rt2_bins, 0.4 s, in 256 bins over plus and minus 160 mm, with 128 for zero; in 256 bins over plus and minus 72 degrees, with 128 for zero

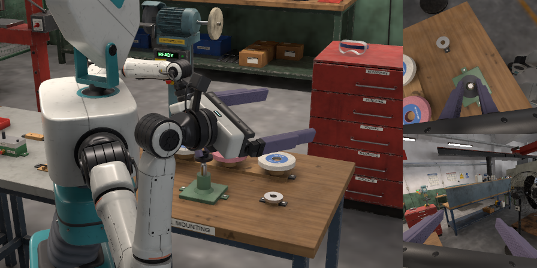R 354 -433 504, 95 29 -7, 26 -92 -28, 128. L 401 239 148, 19 -33 -93, -85 -52 1, 31. Base. Camera -67 -1345 864, 26 89 -37, 96 -28 -1

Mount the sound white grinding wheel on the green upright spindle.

0 128 128 128 128 128 128 0 128 128 114 128 128 126 213 128 128 128
